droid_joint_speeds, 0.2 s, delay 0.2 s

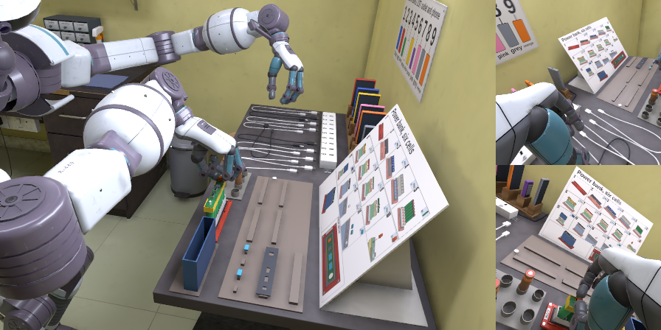R joints 126 28 -85 124 50 -102 97, 667 36 86, 9 -2 -100, 99 -13 9, 0, tips 24 46 133, 28 72 136, 9 56 78. L joints 114 70 -59 87 109 -77 -10, 757 444 170, -17 -25 -95, -84 54 1, 30, tips 21 -33 153, 30 -84 155, 6 -83 154. Torso joints 274. Base. Camera 855 -712 578, -14 86 -50, 98 18 4

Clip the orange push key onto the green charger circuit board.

[0.00, 0.00, 0.00, 0.00, 0.00, 0.00, 0.00, 0.97, 0.000, 0.000, 0.000, 0.000, 0.000, 0.000, 0.000, 0.000, 0.010, 0.00, 0.00, 0.00, 0.00, 0.00, 0.00, 0.00, 0.74, 0.000, 0.000, 0.000, 0.000, 0.000, 0.000, 0.000, 0.000, 0.000, 0.000, 0.000, 0.000, 0.00]
